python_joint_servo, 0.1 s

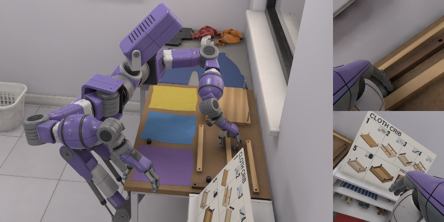R joints 118 119 -70 123 97 -66 6, 336 -466 203, 0 0 -100, 100 0 0, 96, tips 15 -12 123, 21 106 124, 4 106 125, -13 107 122. L joints -52 146 62 113 47 -73 108, 538 107 17, 1 0 -100, -96 -27 -1, 39, tips 15 -20 125, 24 -74 126, 6 -73 126, -10 -40 66. Torso joints 368. Base. Camera 766 -1519 1209, -27 80 -53, 94 33 3
right.servo_j([2.053, 2.075, -1.228, 2.145, 1.693, -1.158, 0.101])
right.gripper.move(0.096)
right.move_thumb(0.015, -0.012, 0.123)
right.move_index(0.021, 0.106, 0.124)
right.move_middle(0.004, 0.106, 0.125)
right.move_ring(-0.013, 0.107, 0.122)
left.servo_j([-0.909, 2.553, 1.089, 1.964, 0.822, -1.276, 1.885])
left.gripper.move(0.039)
left.move_thumb(0.015, -0.020, 0.125)
left.move_index(0.024, -0.074, 0.126)
left.move_middle(0.006, -0.073, 0.126)
left.move_ring(-0.010, -0.040, 0.066)
torso.move(0.368)
base.move(0.000, 0.000, 0.000)

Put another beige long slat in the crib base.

left.servo_j([-0.911, 2.553, 1.088, 1.962, 0.824, -1.274, 1.883])
left.move_thumb(0.015, -0.022, 0.125)
left.move_index(0.024, -0.072, 0.126)
left.move_middle(0.006, -0.072, 0.126)
